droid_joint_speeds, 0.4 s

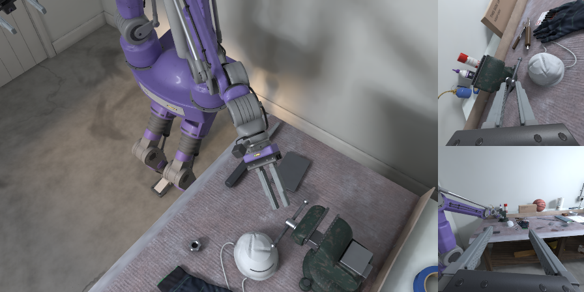R joints 22 -9 85 84 108 87, 340 -76 366, 6 99 -11, 99 -8 -14, 80. L joints 58 -3 115 -3 28 145, 259 671 132, 37 76 -54, 43 -65 -62, 19. Torso joints 270. Camera 697 838 956, -47 -38 -80, -62 78 -1

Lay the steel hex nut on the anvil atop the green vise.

[0.00, 0.00, 0.00, 0.00, 0.00, 0.00, 0.00, -0.14, 0.04, -0.11, 0.66, 0.36, -0.28, 0.30, 0.000]
